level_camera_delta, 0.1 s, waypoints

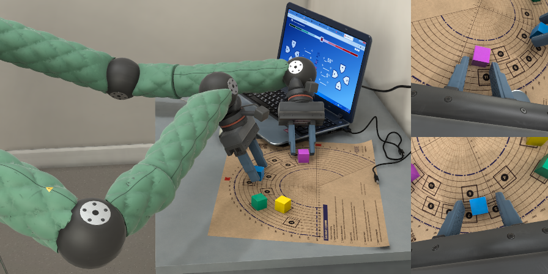R 107 764 1287, 43 89 -16, -35 0 -94, 53. L 224 769 1388, -3 66 -75, -100 0 3, 35. Camera 788, -1 47 89, 100 2 0

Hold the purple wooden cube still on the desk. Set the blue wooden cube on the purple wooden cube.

R500500500500502500465 L500499500500501500485
